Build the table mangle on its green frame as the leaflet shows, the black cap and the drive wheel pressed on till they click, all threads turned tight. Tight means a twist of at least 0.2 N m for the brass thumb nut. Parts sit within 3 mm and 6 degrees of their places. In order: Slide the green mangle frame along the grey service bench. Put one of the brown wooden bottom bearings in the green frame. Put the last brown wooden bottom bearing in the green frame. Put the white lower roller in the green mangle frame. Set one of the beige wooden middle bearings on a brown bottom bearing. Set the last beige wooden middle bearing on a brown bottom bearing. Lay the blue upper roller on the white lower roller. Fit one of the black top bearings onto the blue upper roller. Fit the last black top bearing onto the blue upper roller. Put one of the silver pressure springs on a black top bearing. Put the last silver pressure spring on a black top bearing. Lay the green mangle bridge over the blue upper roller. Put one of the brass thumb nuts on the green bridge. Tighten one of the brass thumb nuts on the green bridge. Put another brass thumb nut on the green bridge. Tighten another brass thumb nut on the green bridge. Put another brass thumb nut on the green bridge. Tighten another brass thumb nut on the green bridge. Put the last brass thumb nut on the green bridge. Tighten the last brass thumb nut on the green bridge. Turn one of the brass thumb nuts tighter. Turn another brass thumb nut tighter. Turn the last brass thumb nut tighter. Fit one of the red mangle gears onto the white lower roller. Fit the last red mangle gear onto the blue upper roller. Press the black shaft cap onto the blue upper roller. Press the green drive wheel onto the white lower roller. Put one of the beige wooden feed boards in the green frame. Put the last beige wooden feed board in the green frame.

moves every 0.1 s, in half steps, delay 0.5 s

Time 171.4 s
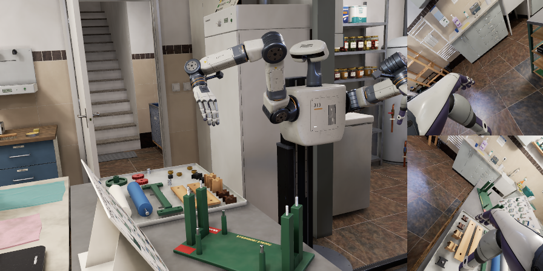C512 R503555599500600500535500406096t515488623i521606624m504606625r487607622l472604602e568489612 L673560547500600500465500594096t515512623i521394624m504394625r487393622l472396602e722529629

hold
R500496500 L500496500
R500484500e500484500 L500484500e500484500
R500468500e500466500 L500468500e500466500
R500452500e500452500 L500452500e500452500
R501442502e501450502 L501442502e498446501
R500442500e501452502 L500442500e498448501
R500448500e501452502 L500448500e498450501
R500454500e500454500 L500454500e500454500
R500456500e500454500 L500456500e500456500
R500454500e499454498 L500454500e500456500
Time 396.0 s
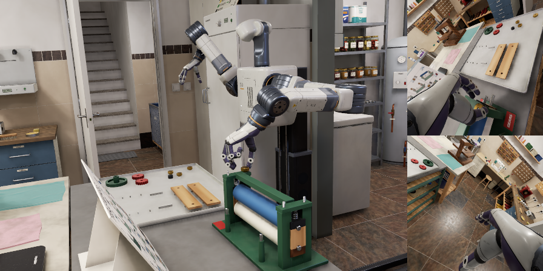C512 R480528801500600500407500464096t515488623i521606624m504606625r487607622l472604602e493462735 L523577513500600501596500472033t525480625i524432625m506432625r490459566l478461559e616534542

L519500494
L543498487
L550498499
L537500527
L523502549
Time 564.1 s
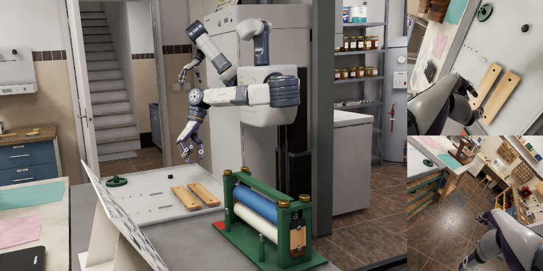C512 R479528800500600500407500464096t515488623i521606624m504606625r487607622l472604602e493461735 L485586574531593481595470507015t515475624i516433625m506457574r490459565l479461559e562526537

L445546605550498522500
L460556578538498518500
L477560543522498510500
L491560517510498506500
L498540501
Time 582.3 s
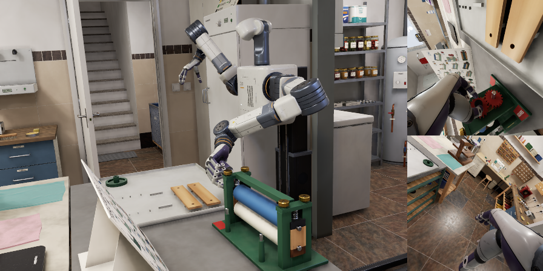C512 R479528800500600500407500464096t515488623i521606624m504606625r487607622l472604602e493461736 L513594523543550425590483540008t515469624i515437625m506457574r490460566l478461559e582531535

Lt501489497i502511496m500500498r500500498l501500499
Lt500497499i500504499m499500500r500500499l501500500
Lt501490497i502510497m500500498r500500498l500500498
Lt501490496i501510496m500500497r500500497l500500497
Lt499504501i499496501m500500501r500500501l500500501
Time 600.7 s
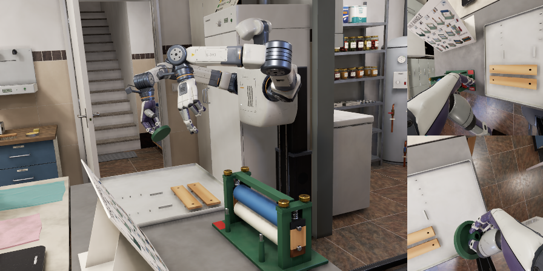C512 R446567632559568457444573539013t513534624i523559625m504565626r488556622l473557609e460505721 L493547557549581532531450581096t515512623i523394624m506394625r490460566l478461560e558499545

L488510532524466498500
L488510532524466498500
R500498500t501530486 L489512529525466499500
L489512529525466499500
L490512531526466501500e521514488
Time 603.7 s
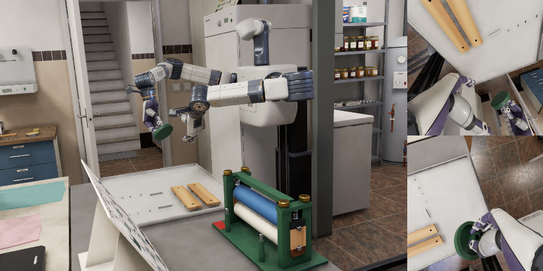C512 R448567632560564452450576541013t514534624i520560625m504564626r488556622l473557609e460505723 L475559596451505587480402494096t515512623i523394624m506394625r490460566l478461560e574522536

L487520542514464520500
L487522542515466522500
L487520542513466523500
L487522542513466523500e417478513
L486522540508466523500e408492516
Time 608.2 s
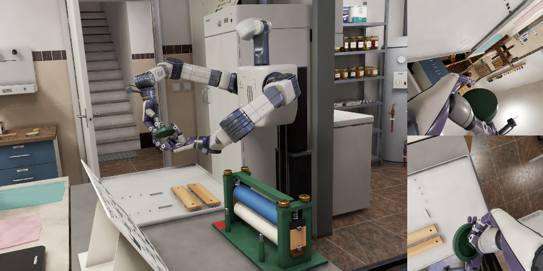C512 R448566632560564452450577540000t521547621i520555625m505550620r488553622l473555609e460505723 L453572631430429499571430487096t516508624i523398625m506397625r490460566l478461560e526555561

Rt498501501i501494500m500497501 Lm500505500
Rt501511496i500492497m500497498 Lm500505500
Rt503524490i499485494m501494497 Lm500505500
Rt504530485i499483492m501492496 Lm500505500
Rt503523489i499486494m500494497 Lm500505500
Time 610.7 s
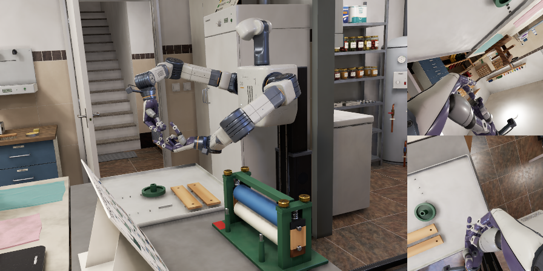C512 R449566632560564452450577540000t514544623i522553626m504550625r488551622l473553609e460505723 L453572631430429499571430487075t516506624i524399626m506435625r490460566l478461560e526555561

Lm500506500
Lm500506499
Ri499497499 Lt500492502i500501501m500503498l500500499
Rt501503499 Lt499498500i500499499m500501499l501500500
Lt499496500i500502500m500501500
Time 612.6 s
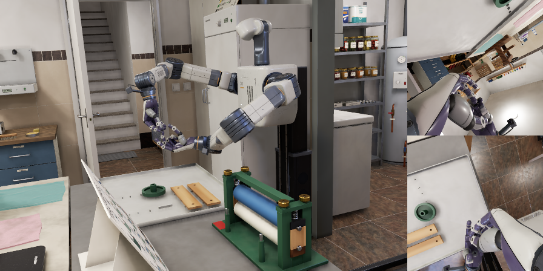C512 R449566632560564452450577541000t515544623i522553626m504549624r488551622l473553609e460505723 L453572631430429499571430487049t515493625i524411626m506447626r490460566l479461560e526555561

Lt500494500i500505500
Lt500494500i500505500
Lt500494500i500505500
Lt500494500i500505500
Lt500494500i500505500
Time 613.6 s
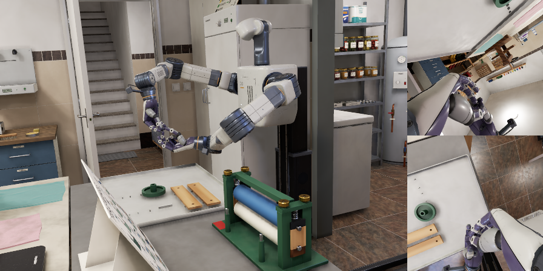C512 R449566632560564452450577541000t515544623i522553626m504549624r488551622l473553609e460505723 L453572631430429499571430487024t515475625i524424626m506447626r490460566l479461560e526555561

Lt500495500i500506500
Lt500495500i500506500
Lt500495500i500506500
R500500496501498502500 L504504500t500506500i500499500m500490500
R499504475505484509500t500496500i500503500m500506501r500506500l499505501 L527522498t500520500i500485500m500474500
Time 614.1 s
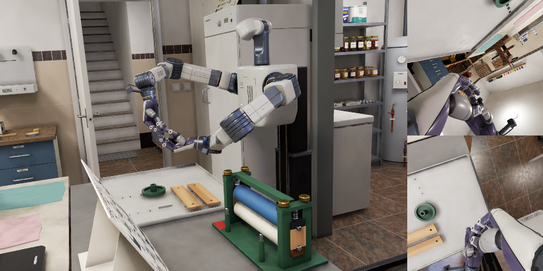C512 R449566632560564452450577541000t515543623i521553626m504549624r488551622l473553609e460505723 L453572631430429499571430487012t515467625i524433626m506447626r490460566l479461560e526555561

R496508449511466519500t500485501i501514501m499516502r500511500l499513501 L556542493t500531500i500478500m499468498
R497512423514448529500t500478501i500517501m500519501r500521500l499517501 L583538476t500537500i500466500m500464499e541522474
R497516410515440535500t500481501i500517500m501513500l501516500 L598518453t500531499i500469499m500469499e555504459
R497522407513438539500m501510499r500510500l500511499 L602504444t500522497e572494445
R498526409510438541500r500504500l501506499 L599504443i500490498e596508442
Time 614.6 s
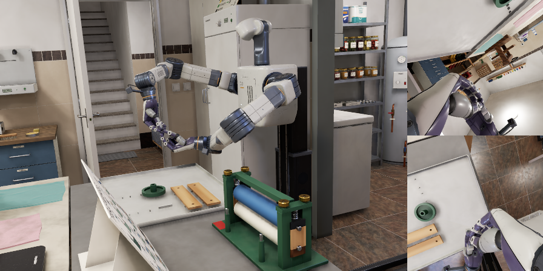C512 R449566632560565453449576540000t515543623i521553626m504550625r488551622l473553609e460505723 L454572631430429499571431487009t515464625i524439626m506442626r490460566l479461560e526555561

R498532411503436542500i499501500 L584508454i500496499e599518452
R499536410502434543500e524540426 L566508462e592520463
R500540412496436541500e513562446 L538504478e558512481
R499546413492436542500e506574462
R495550415484436541500e500580477
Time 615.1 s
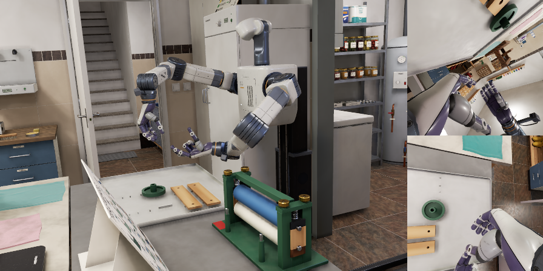C512 R447571615554583487419556518035t514521624i522573626m504571625r488572622l472574610e464505699 L474578622429429499570430487096t515510624i524397625m506395625r490460566l479461560e537558554

R497554419482436538500e500584484 L497502502
R501562426481442532500e499592491 Le498500501
R502568439483452526500e501592495
R500572463487472517500e503588501
R498568485492488509500e504574500
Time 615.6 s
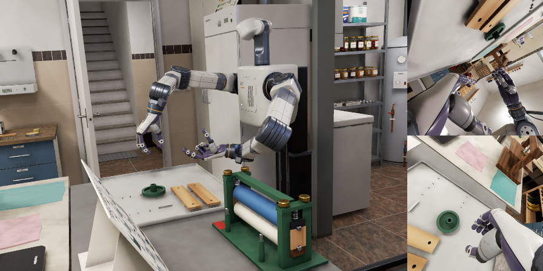C512 R446580594524597508408525470038t515520624i521573626m504573625r487573622l473576609e470516682 L486579616430429499571430487096t515512623i524394624m506394625r490460566l479461560e554561546

R496544498
hold
R500502500
R502500499500500500500
hold
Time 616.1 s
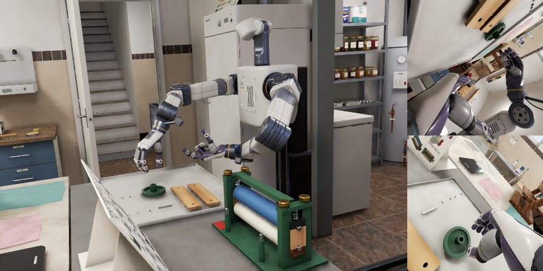C512 R445596580501600501423501436038t515520624i521573626m504573625r487573622l473576609e471536678 L486579616430429499571430487096t515512623i524394624m506394625r490460566l479461560e554562546

hold
hold
hold
hold
hold
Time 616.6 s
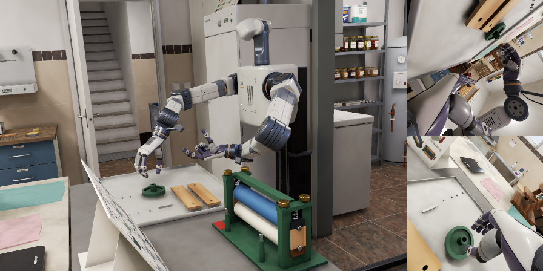C512 R444599580500600500424500435038t515520624i521573626m504573625r487573622l473576609e471542679 L486579616430429499571431487096t515512623i524394624m506394625r490460566l479461560e554561546

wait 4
R501522497
R502544496
R504556495
R502550496e514542492
R501544497
R500540500
R498524501500500500500
hold
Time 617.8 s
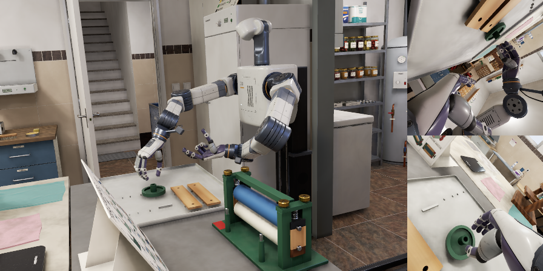C512 R444603580500600500424500436038t515520624i521573626m504573625r487573622l473576609e472544678 L486579616430429499571430487096t515512623i524394624m506394625r490460566l479461560e554561546

R500502500
hold
hold
hold
hold
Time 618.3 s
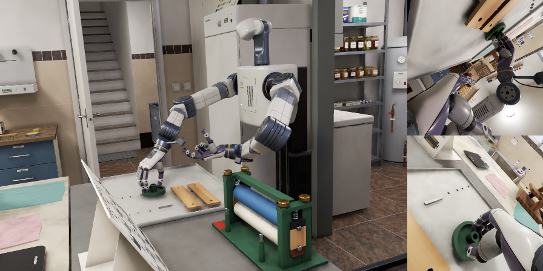C512 R445613579500600500424500435038t515520624i521573626m504573625r487573622l473576609e475551677 L485579616430429499571430487096t515512623i524394624m506394625r490460566l479461560e554561546

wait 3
Rr500500499
Rt500506500i500493499m500495500r500494500l500495500
Rr500495500
Ri500494500m500495500l500495500
Rt500504500i500496500m500495500r500495500l500495500
Rt500504500i500496500m500495500r500495500l500495500
Rt500504500i500495500m500495500r500495500l500495500
Rt500504500i500495500m500495500r500495500l500495500
Rt500499500i501500500m500495500r500495500l500495500
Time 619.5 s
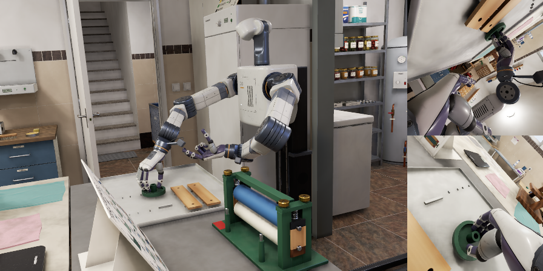C512 R445613579500600500424500436030t515524624i521568625m504570625r487569622l473572609e475551677 L485579616430429499571430487096t515512623i524394624m506394625r490460566l479461560e554561546

Ri500501500m500495500r500495500l500495500
Rt501503499i500497499m500500499r500494500l500494500
Rt501515496i499491497m500497498r500496500
Rt502522493i499487496m500495497
hold
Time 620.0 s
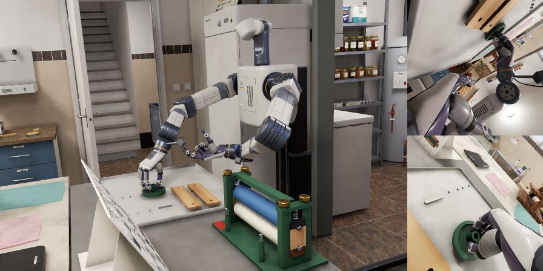C512 R445613579500600500424500436019t515528625i521563626m504562625r487563622l473565609e475551677 L485579616430429499571430487096t515512623i524394624m506394625r490460566l479461560e554561546

hold
Rt503519494
hold
hold
hold
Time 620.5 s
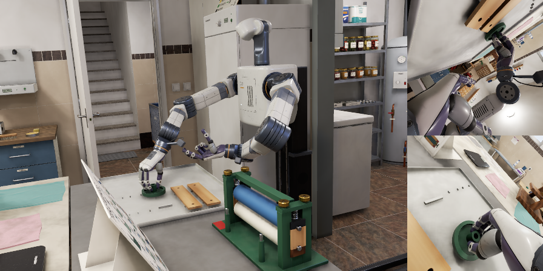C512 R445613579500600500424500436016t514530624i521562625m504560625r487556622l473557609e475551677 L485579616430429499571430487096t515512623i524394624m506394625r490460566l479461560e554561546

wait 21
Ri500487496m501496499
hold
hold
hold
hold
hold
hold
hold
hold
hold
hold
hold
hold
hold
hold
hold
hold
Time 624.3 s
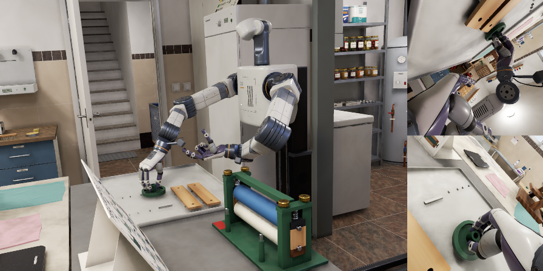C512 R445613579500600500424500436015t515531624i521562626m505560625r487555622l473557609e475551677 L485579616430429499571430487096t515512623i524394624m506394625r490460566l479461560e554561546

hold
hold
hold
hold
hold
hold
hold
hold
hold
hold
hold
hold
hold
hold
hold
hold
hold
hold
hold
hold
hold
hold
hold
hold
hold
Rt503519494i499486495
hold
hold
hold
hold
hold
hold
hold
hold
hold
hold
hold
hold
hold
hold
hold
hold
hold
hold
hold
hold
hold
hold
hold
hold
Rt504518495
hold
hold
hold
hold
hold
hold
hold
hold
hold
hold
hold
hold
hold
hold
hold
hold
hold
hold
hold
hold
hold
hold
hold
hold
hold
hold
hold
hold
hold
hold
hold
hold
Rt503519494m500497499
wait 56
Rt502519494i499485495
hold
hold
hold
hold
hold
hold
hold
hold
hold
hold
hold
hold
hold
hold
hold
hold
hold
Rt503519494i498485494m500498500
hold
hold
hold
hold
hold
hold
hold
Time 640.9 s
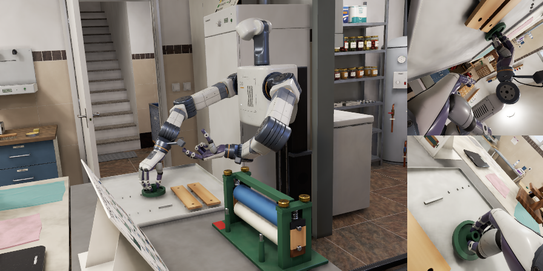C512 R445613579500600500424500436015t515531624i521562626m504561626r487555622l473557609e475551677 L485579616430429499571430487096t515512623i524394624m506394625r490460566l479461560e554561546

hold
hold
hold
hold
hold
hold
hold
hold
hold
hold
hold
hold
hold
hold
hold
Rm500497499
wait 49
Rt502518494m500496498
hold
hold
hold
hold
hold
hold
hold
hold
hold
hold
hold
hold
hold
hold
hold
hold
hold
hold
hold
hold
hold
hold
hold
hold
hold
hold
hold
hold
hold
hold
hold
hold
hold
hold
Ri500486495m500498499
hold
hold
hold
hold
hold
Rt502520494i499485495m500497499
hold
Rt502520493
Rm500496499
Ri500484494
hold
hold
hold
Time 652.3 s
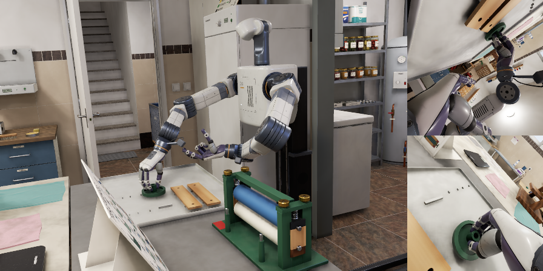C512 R445613579500600500424500436015t514531624i521562626m504560626r487555622l473557609e475551677 L486579616430429499571430487096t515512623i524394624m506394625r490460566l479461560e554561546

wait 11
Rt503520493
hold
hold
hold
hold
hold
hold
hold
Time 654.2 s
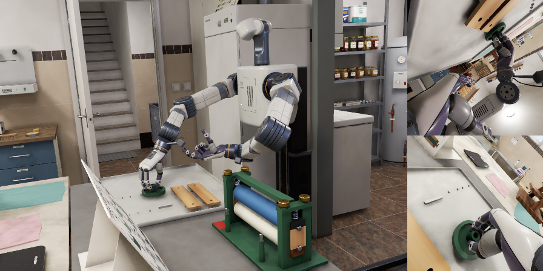C512 R445613579500600500423500436015t514531624i523562626m503560626r487555622l473557609e475551677 L485579616430429499571430487096t515512623i524394624m506394625r490460566l479461560e554561546

hold
hold
hold
hold
Rt504520493i497484494m501496498
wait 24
Rt502520494
hold
hold
hold
hold
hold
hold
hold
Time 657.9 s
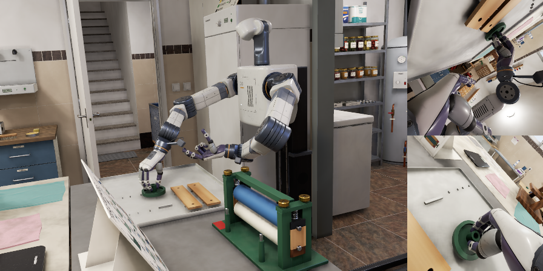C512 R445613579500600500424500436015t514531624i520562626m504560626r487555622l473557609e475551677 L485579616430429499571430487096t515512623i524394624m506394625r490460566l479461560e554561546

hold
hold
hold
hold
hold
hold
hold
hold
hold
hold
hold
hold
hold
hold
hold
hold
hold
hold
hold
hold
hold
Rt502520493m500497499
hold
hold
hold
hold
hold
hold
hold
hold
hold
hold
hold
hold
hold
hold
hold
hold
hold
hold
hold
hold
hold
hold
hold
hold
hold
hold
hold
Rt501520493
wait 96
Rt503520494
hold
hold
hold
hold
hold
hold
hold
hold
hold
hold
hold
hold
hold
hold
hold
hold
hold
hold
hold
hold
hold
hold
hold
hold
hold
hold
hold
hold
hold
hold
hold
hold
hold
hold
hold
hold
hold
hold
hold
hold
hold
hold
hold
hold
hold
hold
hold
hold
hold
hold
hold
hold
hold
hold
hold
hold
hold
hold
hold
hold
hold
hold
hold
hold
hold
hold
hold
hold
hold
hold
hold
hold
hold
hold
hold
hold
hold
hold
hold
hold
hold
hold
hold
hold
hold
Rt502520493i500484494m500498499
hold
hold
hold
Rt502521492m500497499
Rt502522492i499483493
hold
Rm501496499
Rt503523491i498482493
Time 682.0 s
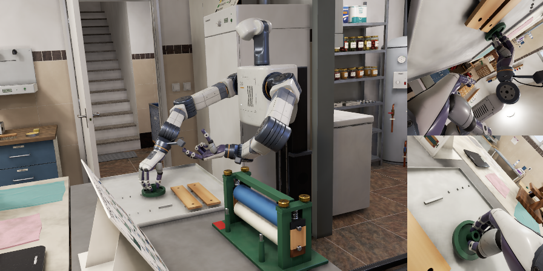C512 R445613579500600500423500436015t514531624i521562626m503560626r487555622l473557609e475551677 L485579616430429499571430487096t515512623i524394624m506394625r490460566l479461560e554561546

Rt504525490m501495498
Ri498481493
hold
hold
hold
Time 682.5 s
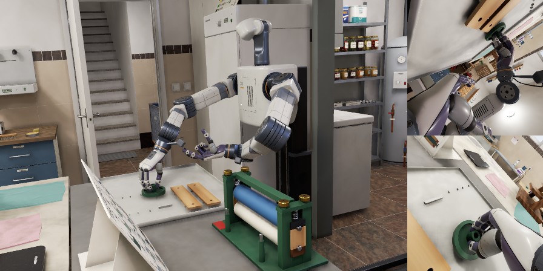C512 R445613579500600500423500436014t514531624i522562625m503560626r487555622l473557609e475551677 L485579616430429499571430487096t515512623i524394624m506394625r490460566l479461560e554561546

hold
Rt504522492i498482493
Rt503516495i498485494m500497499
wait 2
Rt503518494
hold
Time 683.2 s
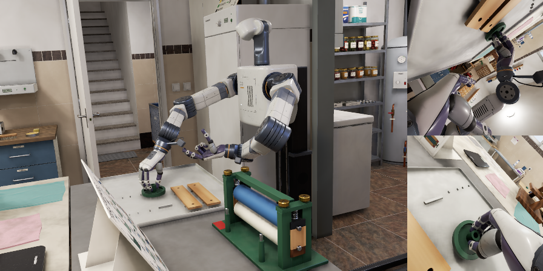C512 R445613579500600500424500436014t514532624i522562626m504560626r487555622l473557609e475551677 L485579616430429499571430487096t515512623i524394624m506394625r490460566l479461560e554561546

hold
hold
hold
hold
hold
hold
hold
hold
hold
hold
hold
Rt504518495
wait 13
Rt505518494
hold
hold
hold
hold
hold
hold
hold
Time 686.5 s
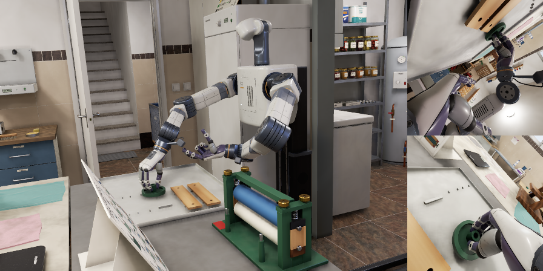C512 R445613579500600500424500436015t515531624i522562625m504560626r487555622l473557609e475551677 L485579616430429499571430487096t515512623i524394624m506394625r490460566l479461560e554561546

hold
hold
hold
hold
hold
hold
hold
hold
hold
hold
hold
hold
hold
hold
hold
hold
hold
hold
hold
hold
hold
hold
hold
hold
hold
hold
hold
hold
hold
hold
hold
hold
hold
hold
hold
Rt503518494m501496498
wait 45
Rt504518494m500497499
hold
hold
hold
hold
hold
hold
hold
hold
hold
hold
hold
hold
hold
hold
hold
hold
hold
hold
hold
hold
hold
hold
hold
hold
hold
hold
hold
R500458504501504497500
R501420513503510494500
R499392538510530485500t504520493i498484494m500496498
R498394565517548474500t503522492i498482493
R500406581520560466500t503525491i498481493m500495498e480444518
R499414586518564462500t503526489e478440526
R498424589514566460500t503526490e474438536
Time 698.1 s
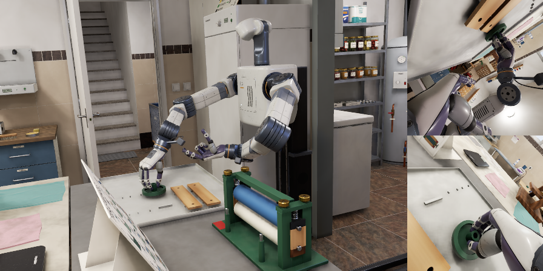C512 R445610580502600500423501437015t516531624i522562625m504560626r487555622l473557609e474551677 L485579616430429499571430487096t515512623i524394624m506394625r490460566l479461560e554561546

R497428592508566458500t502525490i500479492m501495498e469440550 L497498502
R499434595505566456500e466456566 L478494515
R500436597500566456500e464478578 L454488529499500498500
R501444598496566456500t500523491e465498592 L432486542
R500450597492564458500e467506604 L422486545500498496500
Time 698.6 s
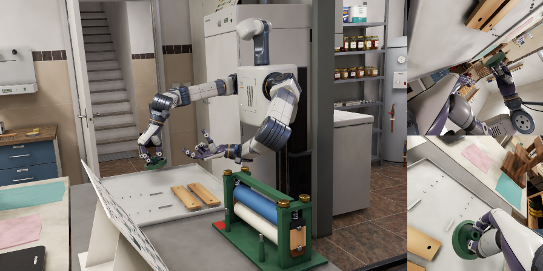C512 R446588596527596506407527475014t517532624i520563626m504560625r487555622l473557609e469538681 L485579616430429499571430487096t515512623i524394624m506394625r490460566l479461560e554561546

R502458591488560463500 L420492546
R503466581488554468500 L425498543500498496500
R506474566488544475500 L439502535e452504537
R504480551491534480500 L453502527e461500529
R503486529493518488500 L474502515501500497500
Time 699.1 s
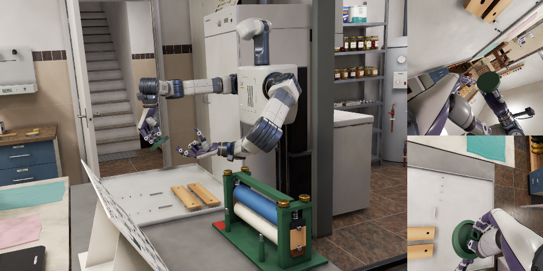C512 R448574617556581483422558522014t517533624i520564626m504560626r487555622l473557609e461530698 L476577621429429499570430488096t515512623i524394624m506394625r490460566l479461560e548562549

hold
R500496500499502498500t500523491
hold
hold
hold
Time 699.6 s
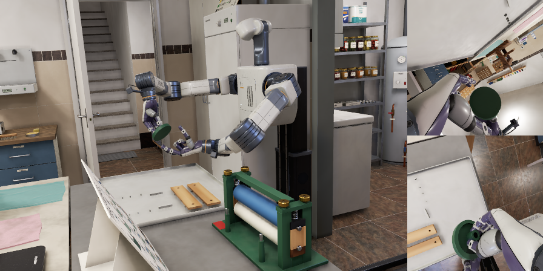C512 R448567632560565454449576541014t516533624i520564626m504560626r487555622l473557609e457534721 L461577630428431498569428489096t515512623i524394624m506394625r490460566l479461560e534564559

hold
hold
hold
Rt500522491
hold
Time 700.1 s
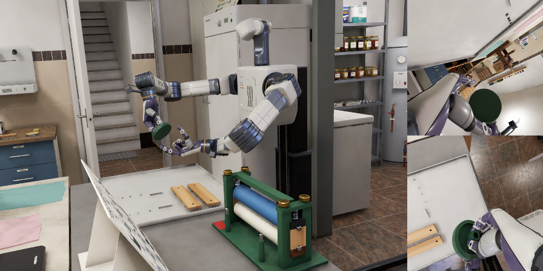C512 R448566633560564452451577541014t516533624i520564626m504561626r487555622l473557609e457535723 L460577630427432498568428488096t515512623i524394624m506394625r490460566l479461560e533564559

hold
hold
hold
hold
hold
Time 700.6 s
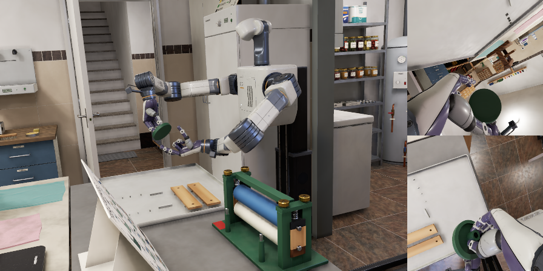C512 R448566633560564452451577541014t515533624i520564626m504561626r487555622l473557609e457535723 L460577630427432498568428488096t515512623i524394624m506394625r490460566l479461560e533564559

L498498501
L482486501497502499500
L465474499
L458466499497502499500
L462468499e483474503
L478478501e487478501
L491490501
